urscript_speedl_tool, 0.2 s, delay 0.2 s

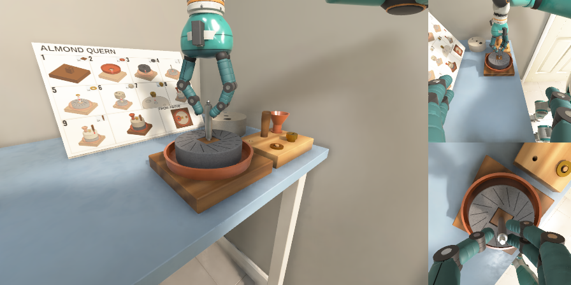R -14 68 351, 0 100 0, 96 0 -28, 16, tips 0 -17 146, 12 17 147, -12 17 147. L -303 -127 135, 67 56 48, 58 0 -81, 126, tips 0 75 145, 12 -74 147, -12 -74 147. Base. Head -31 22. Camera 1004, 0 37 93, 100 0 0

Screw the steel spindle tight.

speedl(in_tool([0.001, 0.000, 0.002, 0.00, 0.00, 0.00]), a=5) # right
rq_move(255) # right
set_thumb([0.000, 0.026, 0.000]) # right
set_index([0.000, -0.020, 0.000]) # right
set_middle([0.000, 0.005, 0.002]) # right
speedl(in_tool([0.000, 0.000, 0.000, 0.00, 0.00, 0.00]), a=5) # left
rq_move(0) # left
set_thumb([0.000, 0.000, 0.000]) # left
set_index([0.000, 0.000, 0.000]) # left
set_middle([0.000, 0.000, 0.000]) # left
set_base([0.000, 0.000, 0.00])
set_head([0.00, 0.00])
